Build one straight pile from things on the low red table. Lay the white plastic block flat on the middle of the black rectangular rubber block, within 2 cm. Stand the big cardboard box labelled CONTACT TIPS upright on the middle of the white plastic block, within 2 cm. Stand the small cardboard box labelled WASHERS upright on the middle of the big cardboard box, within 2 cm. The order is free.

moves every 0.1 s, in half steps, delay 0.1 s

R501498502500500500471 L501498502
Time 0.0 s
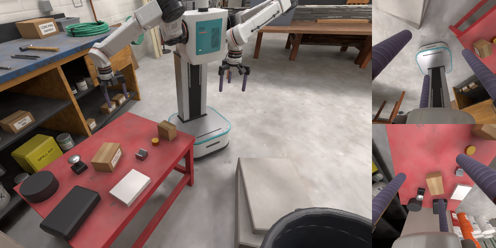C538 R397631475500600500589500546116e483520473 L555618474500600500411500454116e626527538

R504506486499494504500 L513498515
R510518464496482509500 L533498534
R516530441496472516500 L555498553
R519540422495466520500 L569498567
R520546411494460523500 L575498574
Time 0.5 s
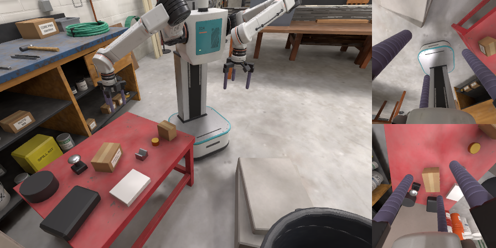C538 R399637465492600498580508559087e488523473 L564618483500600500411500454116e633526544

R521548408493458525500 L575498578
R523546406493458525500 L575498578
R523546406495460524500 L577498578
R523546406492460523500e534548494 L578500577
R522546404492458523500e528546496 L577498578
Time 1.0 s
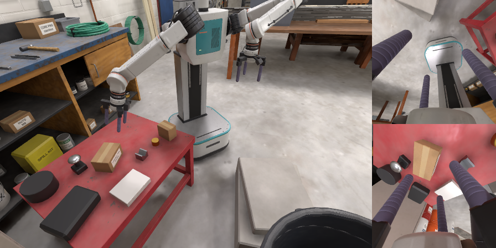C538 R405651438473595486548526584087e502536470 L585618504500600499411499454116e652525566

R522544404493458525500 L577498578
R525544405493458525500 L578498577
R527544405492458523500 L578498577
R524546404492458523500 L578498577
R523544406492460523500 L575498574
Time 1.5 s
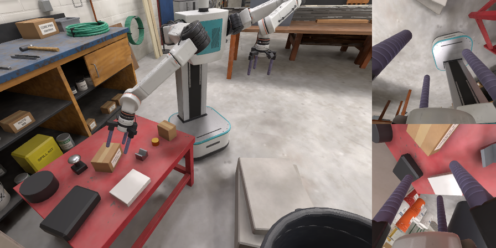C538 R412664412462587468505536593087e508551469 L606618525499600499411499454116e666529596

R523540412492462523500 L570500571
R524538416493464521500 L567500566
R524542418493464521500 L564498563
R521542421493464521500 L558498556
R519548434493466519500 L544498546
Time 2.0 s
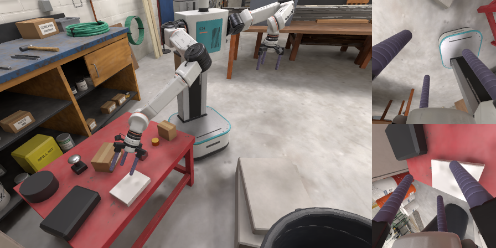C538 R419676388460577450465537586087e511574470 L624618543499600499411499454116e670543628

R513552451494472516500 L533498534
R509550473495480510500 L518498518
R501538489495486506500 L506498507
R499522498497492503500
R498506501
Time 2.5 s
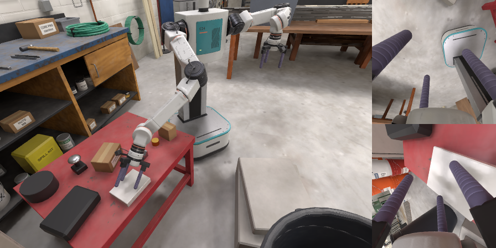C538 R421689379463571440445535576087e509596475 L630618548500600500411500454116e669553639

hold
R498498501
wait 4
R499498502 L499498502
R499496502 L499498504
hold
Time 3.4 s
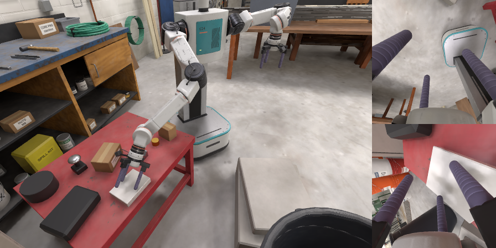C538 R421690379463571440445536575087e509598476 L630618549500600500411500454116e669553639

hold
hold
R501506502
R501512502
R499514502
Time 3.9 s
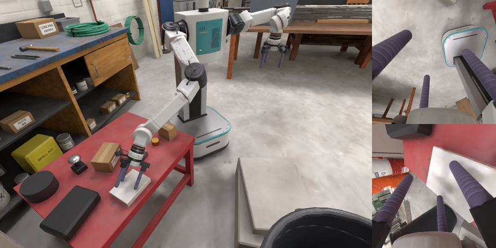C538 R421690379463571440445536575087e509599476 L630618549500600500411500454116e669553639

R501512504
R514514519500508500500 L498498501
R528514538500518500500
R543514554501526498500
R550514565503532497500
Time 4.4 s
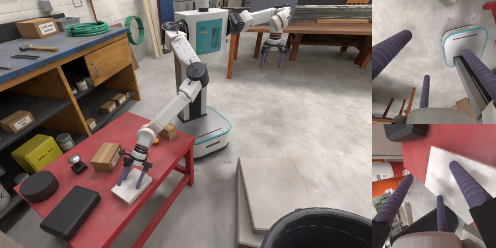C538 R423691381460570441448536577086e513598477 L630618549500600500411500454116e669553639

R555514567501534498500
R555514569501534498500
R556516571503534497500
R555516569503534495500
R556516571503534495500
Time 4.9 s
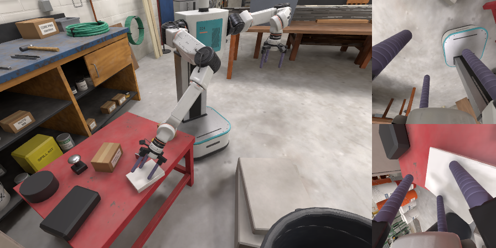C538 R437691400442569456475536590086e523578477 L630618549500600500411500454116e669553639

R556514571503534497500
R556514571501534496500e494460493
R556516571501534496500
R558516571501536496500
R556516571501536496500
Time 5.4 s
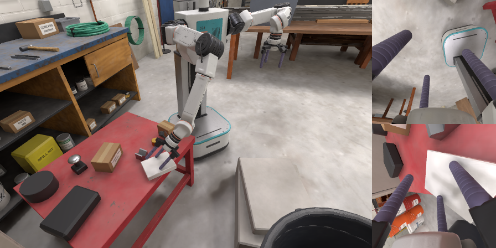C538 R450691416433569474501536593086e525564477 L630618549500600500411500454116e669552639

R558516571501534496500
R558516573501534496500
R558516571501534496500
R552516566501530496500
R542516552501524496500
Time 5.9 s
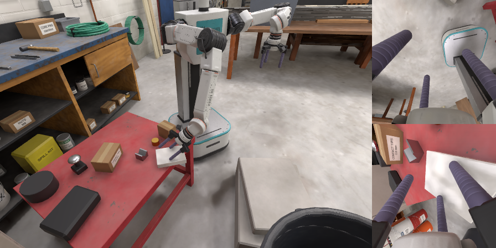C538 R467691436428569498532536588086e527559479 L630618549500600500411500454116e669552639

R529514537499518496500
R515514523
R508514514
R505514509499504498500
hold
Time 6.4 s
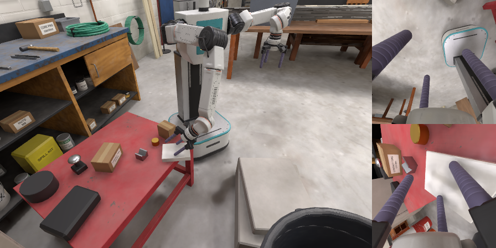C538 R473691443429570506543536583086e529557480 L630618549500600500411500454116e669552639

hold
hold
R505514509499510496500
R507514510499518496500
R509514508499518498500
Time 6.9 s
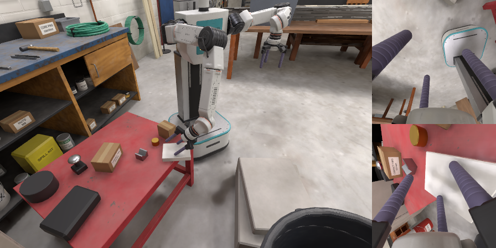C538 R474691444429570510547536581086e528558479 L630618549500600500411500454116e669552639

R506514507499514498500
R504514507499510498500
hold
hold
R512494505500502500497
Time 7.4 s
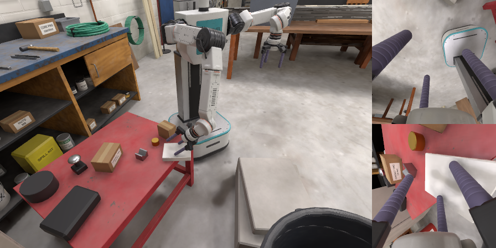C538 R475691444430570515552536577086e525558477 L630618549500600500411500454116e669552639

R526476503499500502500
R550474494499494513500
R577486492503488524500e538546524
R591500490504482530500e526566518 Le501498498
R588510487504482530500e517584516
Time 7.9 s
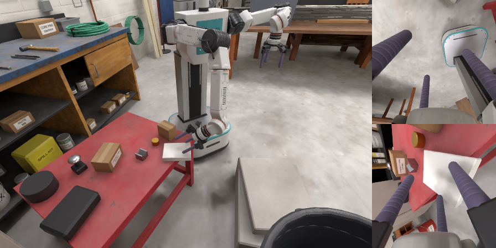C538 R486687444423563512545540580083e532560482 L630618549500600500411500454116e669553639

R561534489503484526500e501602510
R529556494502486522503e483614505
R506554498502490514500e475594501
R496538501500494508500e483564505
R496520499499496504500
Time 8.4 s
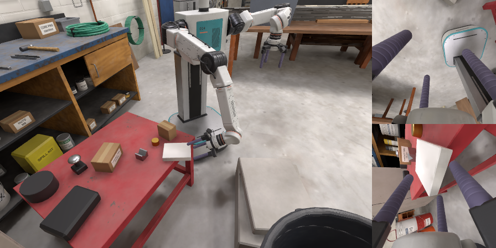C538 R500697441410544503524545586086e531585484 L630618549500600500411500454116e669553639

hold
R498502499
L498498501
hold
hold
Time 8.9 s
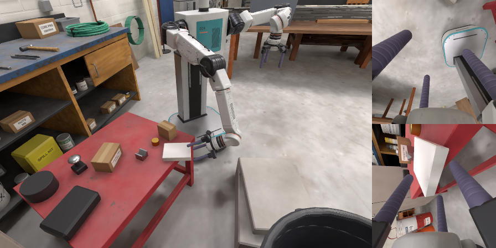C538 R500700441409542501522545586086e530589485 L630618549500600500411500454116e669553639

R486504502
R471512502
R467514501
R470514503500500500493
R470512503
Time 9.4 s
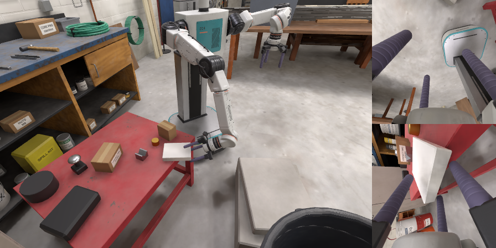C538 R495702441409542501522545586086e529590484 L630618549500600500411500454116e669553639

R469506501
R482482501
R496456501499500498492
R500442500
R496442499
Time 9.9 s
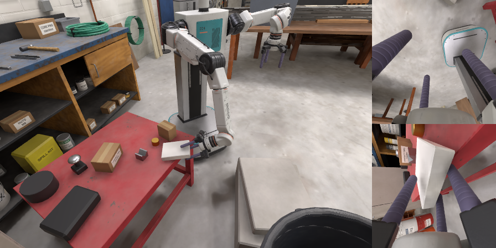C538 R490698441409542501522545586071e529585483 L630618549500600500411500454116e669553639

R492450500
R488458501
R492474500e496482493
hold
R498498501
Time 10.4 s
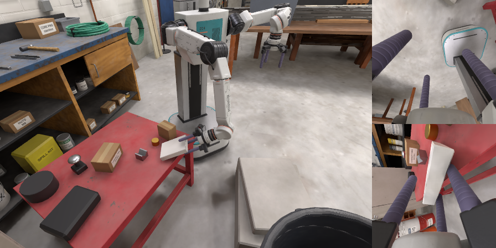C538 R488688441410543501522545586071e530572481 L630618549500600500411500454116e669553639

R499498502500500500460
R499498502500500500460
R498498501498500501460
R496498501498500501473
R498498501500500500500
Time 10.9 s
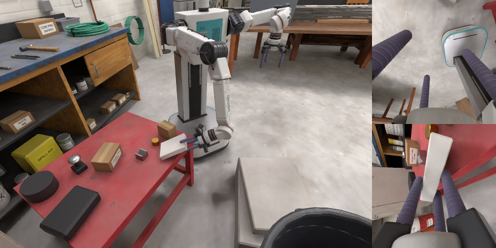C538 R488687441409542501522545586045e530572481 L630618549500600500411500454116e669553639

hold
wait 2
R498494501
R498476501
R498458501
R500456500
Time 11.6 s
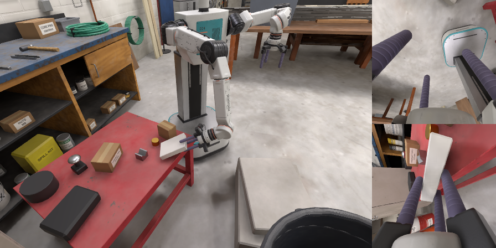C538 R488686441410543501522545586045e530570481 L630618549500600500411500454116e669553639

R501466502
R498478501
R498486501
hold
hold
